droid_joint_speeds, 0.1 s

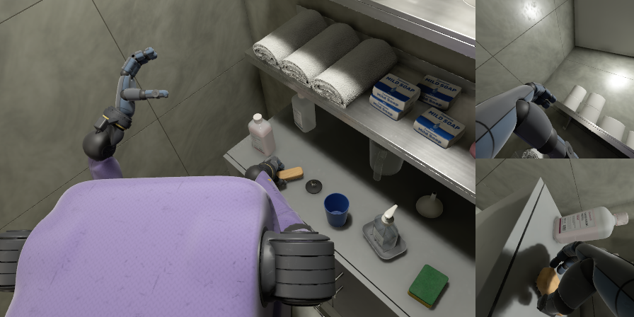R joints 27 -1 -35 57 -30 -54 23, 546 -146 33, 13 -51 -85, 97 25 0, 49, tips 17 7 106, 26 72 107, 7 72 107. L joints 28 1 -15 137 23 -51 72, 432 58 610, 33 -94 9, -84 -34 -43, 83, tips 17 11 104, 26 -92 107, 7 -92 107. Torso joints 528. Camera -187 -301 1120, 58 23 -78, 10 -97 -21

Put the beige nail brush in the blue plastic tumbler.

[0.00, 0.00, 0.00, 0.00, 0.00, 0.00, 0.00, 0.51, 0.000, 0.000, 0.000, 0.000, -0.014, 0.000, 0.000, -0.014, 0.000, 0.00, 0.00, 0.00, 0.00, 0.00, 0.00, 0.00, 0.00, 0.000, 0.000, 0.000, 0.000, 0.000, 0.000, 0.000, 0.000, 0.000, 0.000]
